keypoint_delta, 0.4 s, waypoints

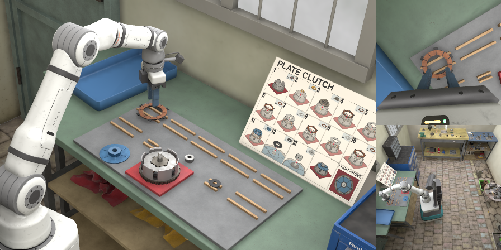R -64 1102 1663, 0 100 -1, 37 -1 -93, 35. Base. Camera 1176, 3 59 81, 100 -5 0

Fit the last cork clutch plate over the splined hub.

R499543502501500503500501502 B500500500
